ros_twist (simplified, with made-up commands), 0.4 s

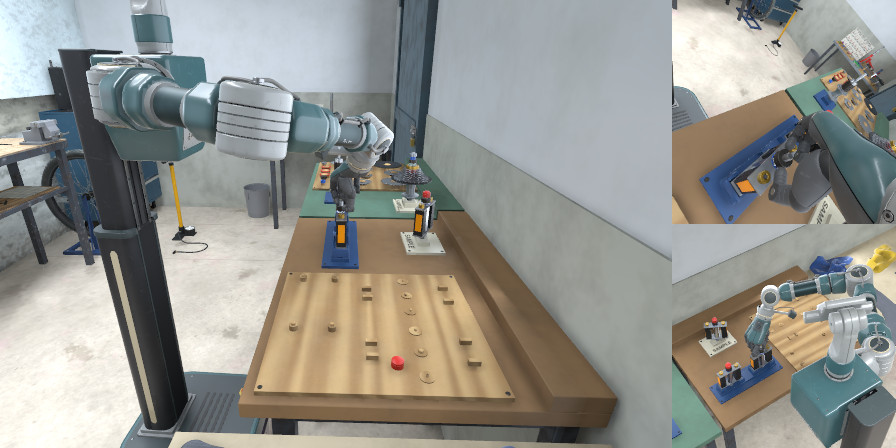R 456 7 115, 0 0 -100, -46 89 0, 14, tips 17 26 107, 17 68 107, 7 43 74, -10 40 66, -22 39 60. Base. Camera 499 -869 440, -6 92 -38, 100 7 1

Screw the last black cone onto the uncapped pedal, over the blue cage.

twist: {linear: {x: -0.004, y: 0.004, z: 0.001}, angular: {x: 0.01, y: 0.01, z: 0.57}}
gripper: {position: 0.015}
thumb: {thumb_x: 0.000, thumb_y: 0.000, thumb_z: 0.000}
index: {index_x: 0.000, index_y: 0.000, index_z: 0.000}
middle: {middle_x: 0.000, middle_y: 0.000, middle_z: 0.000}
ring: {ring_x: 0.000, ring_y: 0.000, ring_z: 0.000}
little: {little_x: 0.000, little_y: 0.000, little_z: 0.000}
cmd_vel: {linear: {x: 0.000, y: 0.000}, angular: {z: 0.000}}
